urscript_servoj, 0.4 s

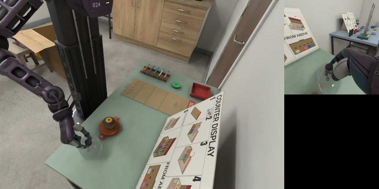R joints -14 59 -23 98 -18 -29 142, 431 -369 75, 56 39 -73, 58 -81 1, 10, tips 15 24 104, 13 54 105, 6 38 53, -9 36 47, -18 35 42. Torso joints 757. Base. Camera 712 -485 598, -39 60 -70, 78 62 10
servoj([-0.2394, 1.0291, -0.4068, 1.7026, -0.3149, -0.5108, 2.4862])
rq_move(225)
set_thumb([0.015, 0.024, 0.104])
set_index([0.013, 0.054, 0.105])
set_middle([0.006, 0.038, 0.053])
set_ring([-0.009, 0.036, 0.047])
set_little([-0.018, 0.035, 0.042])
set_torso([0.757])
set_base([0.000, 0.000, 0.0000])

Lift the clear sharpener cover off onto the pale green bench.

servoj([-0.2375, 1.0213, -0.4071, 1.6939, -0.3191, -0.5069, 2.4836])
rq_move(230)
set_thumb([0.016, 0.023, 0.103])
set_index([0.013, 0.056, 0.105])
set_middle([0.005, 0.037, 0.054])
